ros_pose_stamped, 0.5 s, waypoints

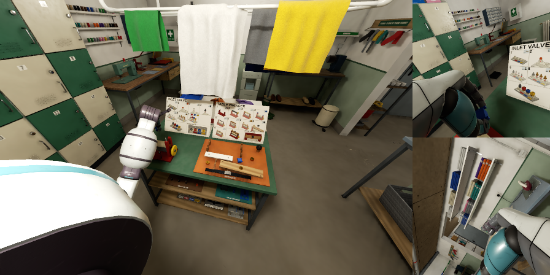R 396 -562 411, 91 39 15, 39 -92 3, 119, tips 21 -14 152, 30 130 154, 6 130 155. L 534 769 230, 27 15 -95, -15 -97 -19, 25, tips 21 -35 153, 30 -79 155, 6 -81 154. Base. Head 37 39. Camera 133 52 750, 62 47 -63, 61 -79 0
right_pose: {position: {x: 0.3964, y: -0.5618, z: 0.4107}, orientation: {x: -0.637, y: -0.142, z: -0.745, w: 0.139}}
right_gripper: {position: 0.1190}
right_thumb: {thumb_x: 0.0213, thumb_y: -0.0136, thumb_z: 0.1519}
right_index: {index_x: 0.0299, index_y: 0.1296, index_z: 0.1536}
right_middle: {middle_x: 0.0058, middle_y: 0.1302, middle_z: 0.1545}
left_pose: {position: {x: 0.5344, y: 0.7693, z: 0.2298}, orientation: {x: -0.984, y: 0.088, z: -0.131, w: 0.086}}
left_gripper: {position: 0.0245}
left_thumb: {thumb_x: 0.0214, thumb_y: -0.0350, thumb_z: 0.1529}
left_index: {index_x: 0.0298, index_y: -0.0792, index_z: 0.1548}
left_middle: {middle_x: 0.0061, middle_y: -0.0807, middle_z: 0.1543}
base: {forward: 0.0000, left: 0.0000, turn_left: 0.000}
head: {pan: 0.653, tilt: 0.679}

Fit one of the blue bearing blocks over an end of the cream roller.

right_pose: {position: {x: 0.3964, y: -0.5619, z: 0.4109}, orientation: {x: -0.637, y: -0.142, z: -0.745, w: 0.139}}
right_thumb: {thumb_x: 0.0212, thumb_y: -0.0135, thumb_z: 0.1519}
left_pose: {position: {x: 0.4807, y: 0.8632, z: 0.2296}, orientation: {x: -0.994, y: -0.084, z: -0.061, w: 0.028}}
left_gripper: {position: 0.0093}
left_thumb: {thumb_x: 0.0234, thumb_y: -0.0569, thumb_z: 0.1469}
left_index: {index_x: 0.0292, index_y: -0.0640, index_z: 0.1504}
left_middle: {middle_x: 0.0065, middle_y: -0.0729, middle_z: 0.1515}
base: {forward: -0.0001, left: -0.0001, turn_left: 0.000}
head: {pan: 0.651, tilt: 0.679}
